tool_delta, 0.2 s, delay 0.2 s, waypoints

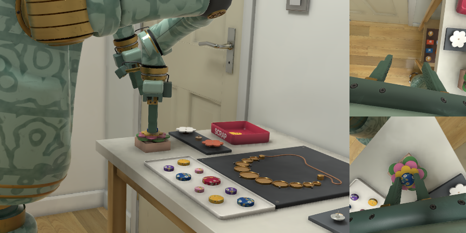R -43 329 1302, 0 100 0, 1 0 100, 27. L -93 271 1529, 27 95 17, 33 7 -94, 65. Base. Camera 386, 1 23 97, 100 -4 0

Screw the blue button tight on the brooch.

R501500500500501599493 L499500500499500500500 B500500500
